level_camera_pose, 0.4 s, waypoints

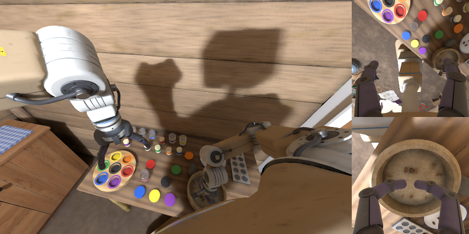R 141 677 174, -1 100 0, -46 0 89, 13, tips 0 -15 130, 0 14 131. L -165 355 205, 0 100 0, 85 0 53, 126, tips 0 75 146, 0 -74 147. Base. Head -32 42. Camera 745, 0 67 74, 100 0 0
R535669293499600500454500589013t500500500i500500500 L459589301500600500585500553126t500500500i500500500 B500500500 E500500

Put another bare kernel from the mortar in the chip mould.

R537679295500600500455500589012
